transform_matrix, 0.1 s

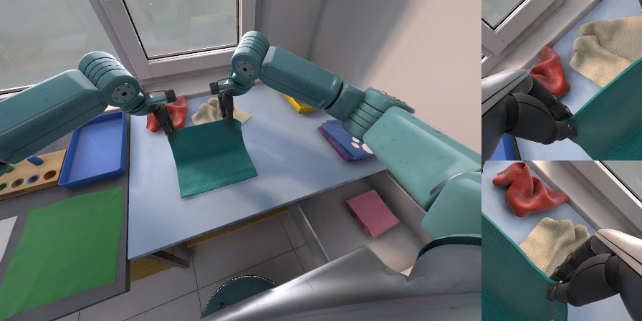R 623 -134 828, -17 8 -98, 98 10 -16, 0, tips 14 37 126, 21 52 126, 3 50 126. L 625 46 829, -17 -9 -98, -98 10 16, 0, tips 16 -39 125, 22 -53 126, 4 -51 126. Base. Head -20 54. Camera 203 -25 1203, 55 -20 -81, -34 -94 0
right matrix: -0.084 0.983 -0.166 0.623 0.992 0.099 0.084 -0.134 0.099 -0.158 -0.983 0.828; gripper: 0.000; thumb: 0.014 0.037 0.126; index: 0.021 0.052 0.126; middle: 0.003 0.050 0.126
left matrix: -0.085 -0.982 -0.168 0.625 -0.991 0.101 -0.090 0.046 0.105 0.159 -0.982 0.829; gripper: 0.000; thumb: 0.016 -0.039 0.125; index: 0.022 -0.053 0.126; middle: 0.004 -0.051 0.126
base: 0.000 0.000 0.000
head: -0.351 0.951

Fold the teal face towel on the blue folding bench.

right matrix: -0.080 0.975 -0.206 0.649 0.992 0.099 0.079 -0.134 0.097 -0.198 -0.975 0.809; thumb: 0.016 0.056 0.119; index: 0.020 0.041 0.121; middle: 0.005 0.044 0.123
left matrix: -0.081 -0.974 -0.213 0.650 -0.991 0.101 -0.083 0.045 0.102 0.204 -0.974 0.809; thumb: 0.017 -0.057 0.119; index: 0.020 -0.040 0.122; middle: 0.005 -0.046 0.123
